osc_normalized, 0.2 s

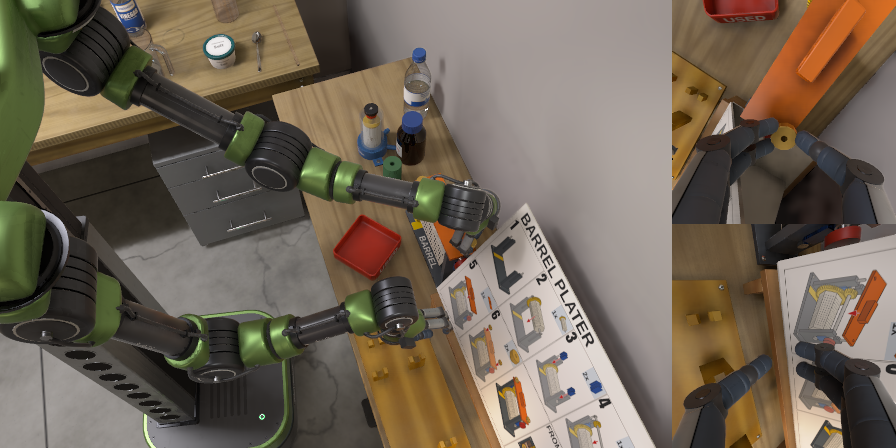R 647 -175 122, 63 12 -77, 75 14 64, 23, tips 0 -21 145, 12 20 146, -12 19 147. L 746 -9 174, -2 0 -100, 76 66 -1, 18, tips 0 20 145, 12 -14 147, -12 -16 146. Base. Camera 492 -590 1356, -2 49 -87, 99 -9 -7

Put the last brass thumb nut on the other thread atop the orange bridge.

[0.000, 0.000, 0.000, 0.000, 0.000, 0.000, 0.63, 0.000, 0.000, 0.000, 0.000, 0.000, 0.000, 0.000, 0.000, 0.000, 0.000, 0.000, 0.000, 0.000, 0.000, 0.000, 0.95, 0.000, 0.000, 0.000, 0.000, 0.000, 0.000, 0.000, 0.000, 0.000, 0.000, 0.000, 0.000]
